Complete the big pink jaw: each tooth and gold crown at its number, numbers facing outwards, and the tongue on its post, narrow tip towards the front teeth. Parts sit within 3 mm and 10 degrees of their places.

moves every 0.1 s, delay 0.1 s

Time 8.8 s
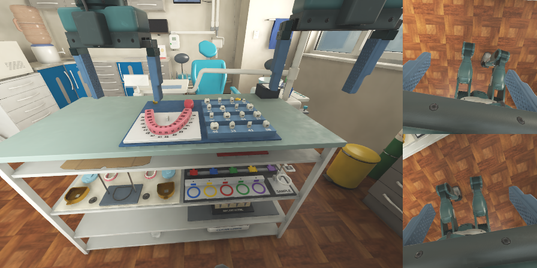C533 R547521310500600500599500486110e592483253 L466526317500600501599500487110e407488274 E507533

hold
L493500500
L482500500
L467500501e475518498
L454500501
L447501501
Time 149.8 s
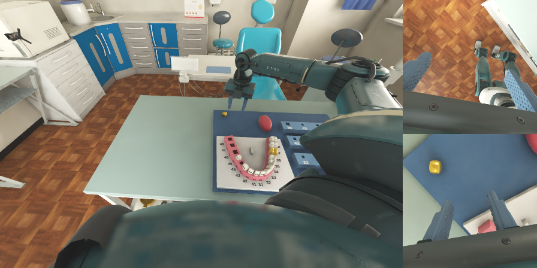C548 R542610383501600500590499457051e589547326 L389522261499600501587500549110e383498193 E470548

R484501517
R475508526500500501500
R472516529
R481522519
R492523508500500500500
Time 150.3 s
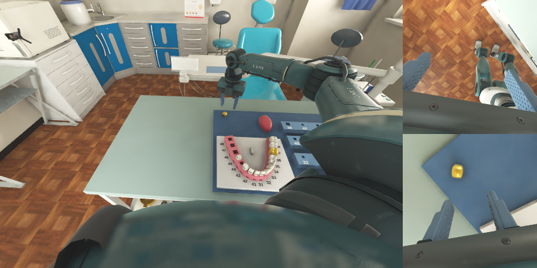C548 R533613393500600500590500457051e576550332 L389522261499600501587500549110e383498193 E470548

R499515501
hold
hold
hold
R502501502500503500485
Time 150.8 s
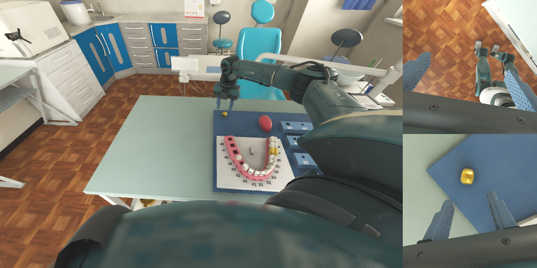C548 R531619395500600500590500457051e572552333 L389522261499600501587500549110e383498193 E470548

R503502504500506500500
R503503506500510500500
R503505508500513500500
R504507508500515500500
R504508507500516500500
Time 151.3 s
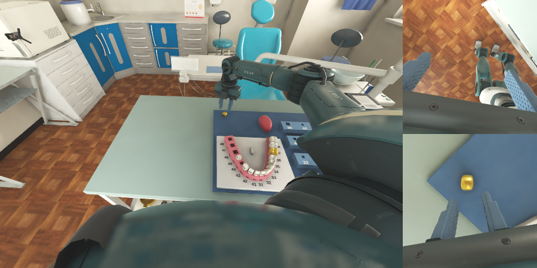C548 R533620397500600500583500445036e570553334 L389522261499600501587500549110e383498193 E470548

R502508505500515501500
R501510503500513501500
R501515501500509500500
R500519500501505500500
R500518500
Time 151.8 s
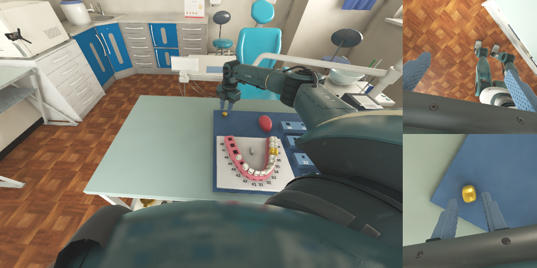C548 R534626400499600499567500426036e566556334 L389522261499600501587500549110e383498193 E470548

R500514499500500500500
hold
R500502500
hold
hold
R499500501
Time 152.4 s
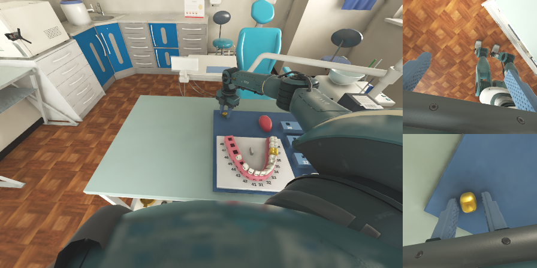C548 R534632400499600500566501425036e565559334 L389522261499600501587500549110e383498193 E470548

R498500502500500500475
hold
hold
hold
hold
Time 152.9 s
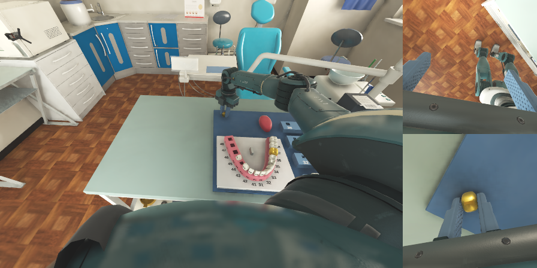C548 R533632400499600500566501425022e564559334 L389522261499600501587500549110e383498193 E470548

hold
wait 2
R500490500
R500479500
R500466500500501500500
R500457497500503500500
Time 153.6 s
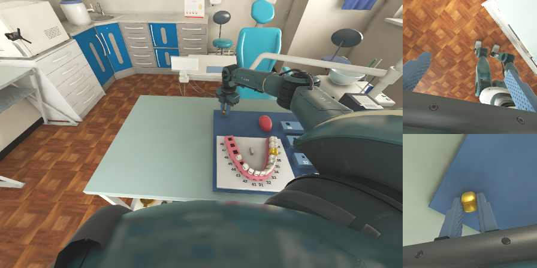C548 R533628400499600500566501425021e566557334 L389522261499600501587500549110e383498193 E470548

R501458485500505500500
R502466471500507500500
R503480459500508500500
R504493451499508500500
R504500448499508500500
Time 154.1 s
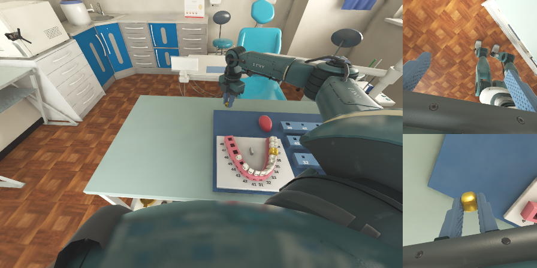C548 R534609389499600501558502419021e581548330 L389522261499600501587500549110e383498193 E470548

R504500448499508500500
R504500448499508500500
R504501446499509500500
R503501447499508500500
R503500448499508500500
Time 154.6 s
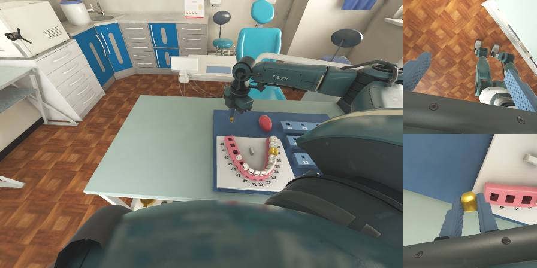C548 R536609360500600501545501411021e598546319 L389522261499600501587500549110e383498193 E470548

R504500448499508500500
R504502448499508500500
R503508452499508500500
R503515460499507500500
R502519476499504500500
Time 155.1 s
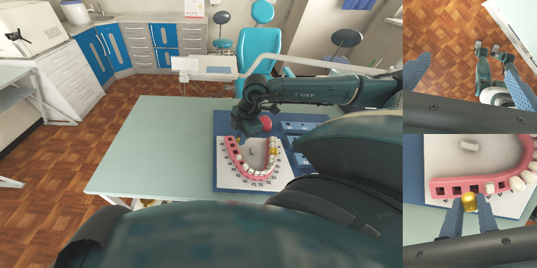C548 R537610333500600501531501405021e607544310 L389522261499600501587500549110e383498193 E470548

R501518491
R499511498
R499504500
hold
hold
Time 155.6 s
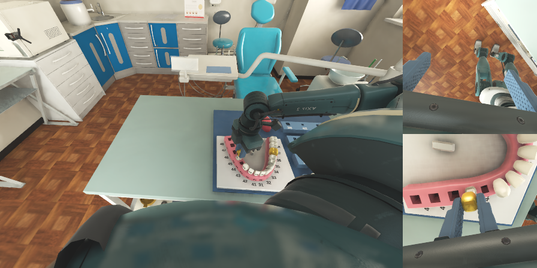C548 R538617327501600500528500404021e608545309 L389522261499600501587500549110e383498193 E470548

R500500500
R500502499500503500500
R500504498500506501500
R500505498500505501500
R500506499
R500506499
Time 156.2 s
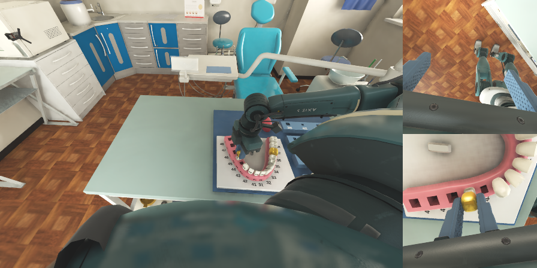C548 R538618326500600501522501402021e608545309 L389522261499600501587500549110e383498193 E470548

R500506500
R500506500
R500506500
R500505500
R500505500
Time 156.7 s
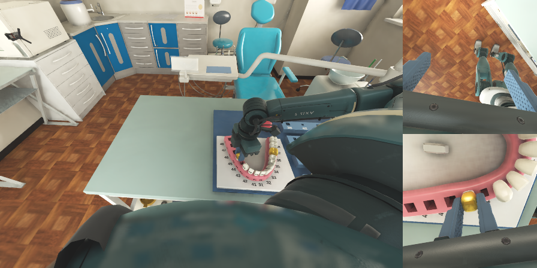C548 R538622326500600500522500402021e607546309 L389522261499600501587500549110e383498193 E470548

R500505500
R500500500
hold
hold
hold
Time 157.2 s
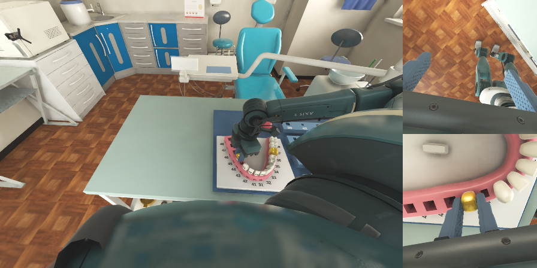C548 R538622326500600501522501402021e607546309 L389522261499600501587500549110e383498192 E470548

hold
hold
R500500500500501500510
R500500500500501500509
hold
hold
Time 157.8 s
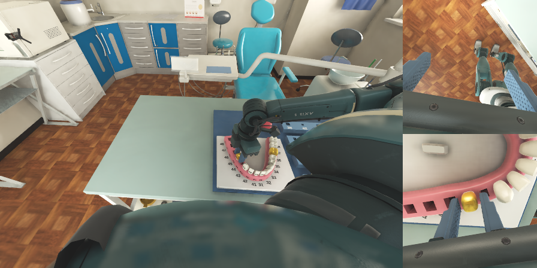C548 R538622326500600501521501402030e607546309 L389522261499600501587500549110e383498193 E470548

R500497500
R500488500
R504478500501500500506
R514471500500501500500
R527472501500502500500
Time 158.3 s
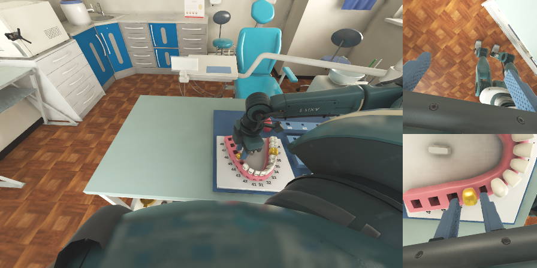C548 R539616326500600501521501402030e609545308 L389522261499600501587500549110e383498193 E470548

R541484501500504500500
R551496501500504500500
R555500501500504499500
R556500501500505499500e515480453
R556500500499505500500e510484456
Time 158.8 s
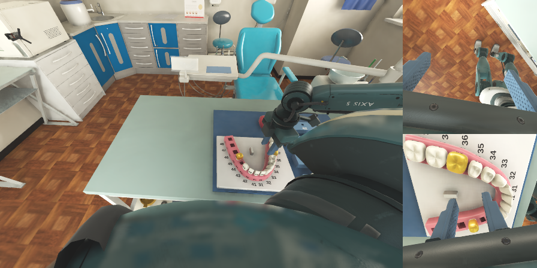C548 R563610326500600501514501401036e620533286 L389522261499600501587500549110e383498193 E470548

R554500500500504500500e506486461
R555501500500504499500e504488464
R554500501500505499500
R554500501500505500500
R555500501500504500500
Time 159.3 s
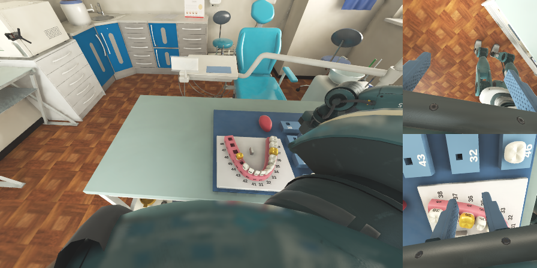C548 R593610326499600501505501400036e623525265 L389521261499600501587500549110e383498193 E470548

R555500500499504499500e500499486
R555500500499505499500e501503487
R554500500500505500500
R554501501500504499500
R551505501500504499500
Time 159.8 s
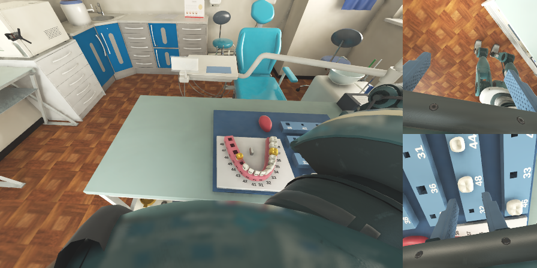C548 R622610325499600500496500400036e623525257 L389522261499600501587500549110e383498193 E470548

R544510501500504499500
R527514500500503499500
R512515500e501508504
R503510500500501500500
hold
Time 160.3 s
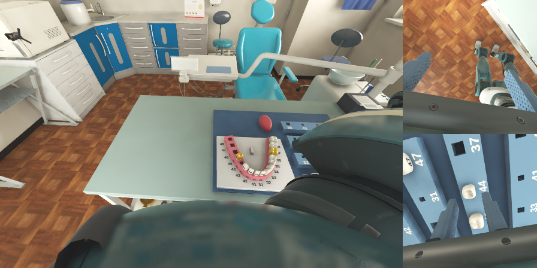C548 R638616325500600500491500400036e624528260 L389521261499600501587500549110e383498193 E470548

hold
hold
R499505501
R499512502500499500500
R498518502
R498521501
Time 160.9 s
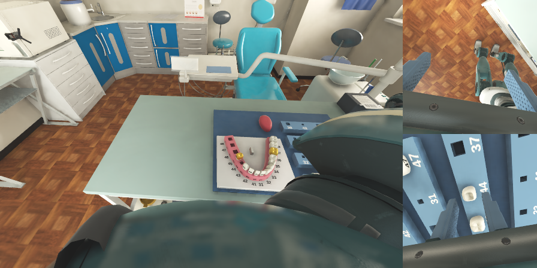C548 R638619326499600500491500400036e624529261 L389521261499600501587500549110e383498193 E470548

R499519500
R500513500
R500507500
hold
hold
